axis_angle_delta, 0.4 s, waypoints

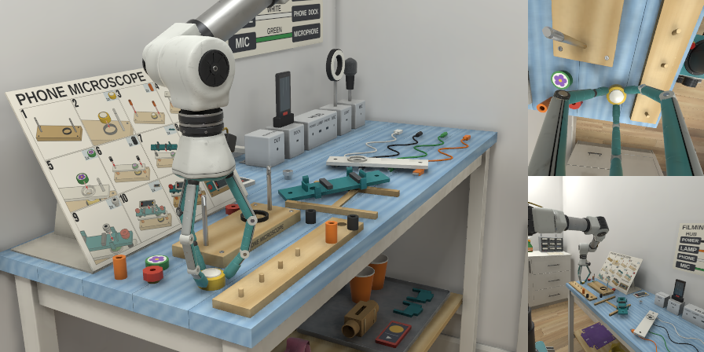R 483 152 20, -1 0 -100, -94 35 1, 34, tips 0 -23 199, 21 12 199, -20 12 199. Base. Camera -41 847 412, 50 -82 -28, -85 -52 -3

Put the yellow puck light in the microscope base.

position: 0.0 -0.1 2.0; gripper: 1.9; thumb: 0.0 0.6 -0.1; index: -1.0 -0.6 -0.3; middle: 1.0 -0.6 -0.3
base: 0.0 0.0 0.0
